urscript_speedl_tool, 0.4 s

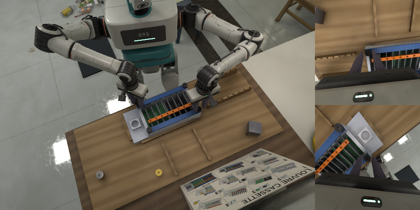R -161 893 458, 0 100 0, -89 0 45, 35. L 135 892 424, 0 100 0, -91 0 -40, 35. Base. Camera 1006, -6 89 44, 100 7 0

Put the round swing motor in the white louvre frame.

speedl(in_tool([0.240, 0.001, -0.033, 0.01, 0.18, -0.05]), a=5) # right
rq_move(143) # right
speedl(in_tool([0.144, -0.151, -0.058, -0.01, 0.00, -0.64]), a=5) # left
rq_move(106) # left
set_base([0.000, 0.000, 0.000])
